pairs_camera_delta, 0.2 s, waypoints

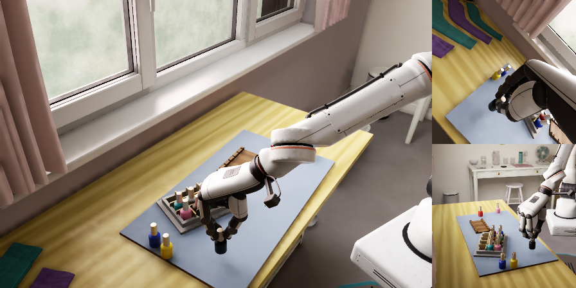R 10 207 925, -4 84 54, -95 -19 23, 5, tips 21 50 176, 34 76 178, 9 76 177, -14 57 85, -30 58 76. Camera 782, 3 -84 -54

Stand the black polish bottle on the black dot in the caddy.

position x=+2 y=-50 z=-14 rotation rx=+0.0 ry=-0.4 rz=-0.3 grip=-5 thumb thumb_x=+2 thumb_y=+11 thumb_z=-3 index index_x=-2 index_y=-6 index_z=-2 middle middle_x=+0 middle_y=-5 middle_z=-2 ring ring_x=+0 ring_y=+1 ring_z=-4 little little_x=+0 little_y=+1 little_z=-3
